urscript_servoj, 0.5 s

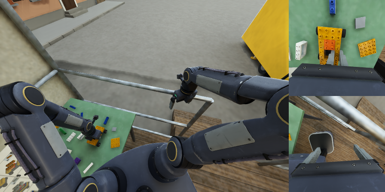R joints 20 -7 2 122 -22 61 -8, 290 -341 295, 0 0 -100, 0 -100 0, 110. L joints -10 47 -19 124 -34 12 -6, 362 212 52, 1 0 -100, -59 -81 -1, 15. Torso joints 537. Base. Camera 42 -27 805, 58 -21 -78, -34 -94 0
servoj([0.3430, -0.1296, 0.0345, 2.1229, -0.3755, 1.0700, -0.1394]) # right
rq_move(0) # right
servoj([-0.1683, 0.8134, -0.3311, 2.1557, -0.5906, 0.2045, -0.1104]) # left
rq_move(221) # left
set_torso([0.537])
set_base([0.000, 0.000, 0.0000])

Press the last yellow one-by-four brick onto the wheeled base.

servoj([0.3425, -0.1311, 0.0350, 2.1213, -0.3747, 1.0734, -0.1397]) # right
servoj([-0.1686, 0.8091, -0.3276, 2.1546, -0.5885, 0.2125, -0.1114]) # left
rq_move(187) # left
set_base([0.000, 0.000, 0.0001])
